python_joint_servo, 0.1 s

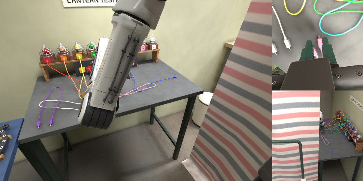R joints -112 30 119 131 -6 -105 -67, 635 70 887, 23 30 -93, 79 -62 0, 22. Torso joints 553. Base. Camera -33 187 1309, 76 -33 -56, -39 -92 1
arm.servo_j([-1.947, 0.520, 2.082, 2.280, -0.099, -1.836, -1.177])
arm.gripper.move(0.022)
torso.move(0.553)
base.move(0.000, 0.000, 0.000)

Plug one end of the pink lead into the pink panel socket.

arm.servo_j([-1.955, 0.526, 2.124, 2.260, -0.091, -1.814, -1.214])
